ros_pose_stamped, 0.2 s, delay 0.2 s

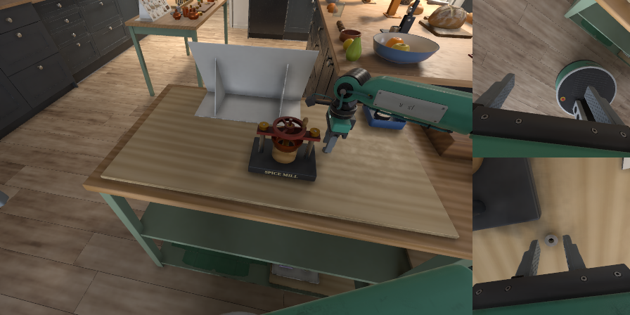R 582 -421 42, 0 0 -100, 92 -39 0, 36. L 436 419 191, 0 0 -100, 0 -100 0, 110. Base. Camera 133 -17 526, 68 -15 -72, -21 -98 0
right_pose: {position: {x: 0.5822, y: -0.4212, z: 0.0425}, orientation: {x: -0.835, y: -0.551, z: 0.001, w: 0.001}}
right_gripper: {position: 0.0362}
left_pose: {position: {x: 0.4358, y: 0.4190, z: 0.1912}, orientation: {x: -1.000, y: 0.000, z: 0.001, w: 0.000}}
left_gripper: {position: 0.1100}
base: {forward: 0.0000, left: 0.0000, turn_left: 0.000}

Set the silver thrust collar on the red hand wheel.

right_pose: {position: {x: 0.5818, y: -0.4209, z: 0.0267}, orientation: {x: -0.835, y: -0.551, z: 0.002, w: 0.001}}
left_pose: {position: {x: 0.4358, y: 0.4188, z: 0.1913}, orientation: {x: -1.000, y: 0.000, z: 0.000, w: 0.000}}
base: {forward: 0.0001, left: 0.0001, turn_left: 0.000}
